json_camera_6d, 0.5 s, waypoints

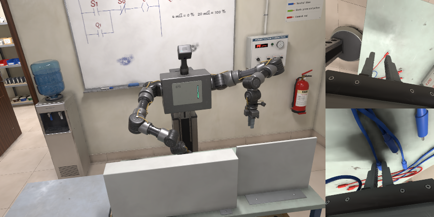R 204 367 1517, 54 64 54, -47 -31 83, 11. L 572 110 1536, 9 92 39, 9 38 -92, 24. Base. Camera 960, -9 -92 -39
{"right": {"position": [0.204, 0.367, 1.517], "rotation": [-0.695, 0.707, -0.133, -0.470, -0.306, 0.828], "gripper": 0.011}, "left": {"position": [0.572, 0.110, 1.536], "rotation": [0.992, -0.116, 0.044, 0.086, 0.384, -0.920], "gripper": 0.024}, "base": [0.000, 0.000, 0.000]}

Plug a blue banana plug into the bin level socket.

{"right": {"position": [0.188, 0.281, 1.468], "rotation": [-0.670, 0.724, -0.162, -0.512, -0.294, 0.807], "gripper": 0.000}, "left": {"position": [0.573, 0.110, 1.536], "rotation": [0.992, -0.116, 0.044, 0.086, 0.383, -0.920], "gripper": 0.024}, "base": [0.000, 0.000, 0.000]}
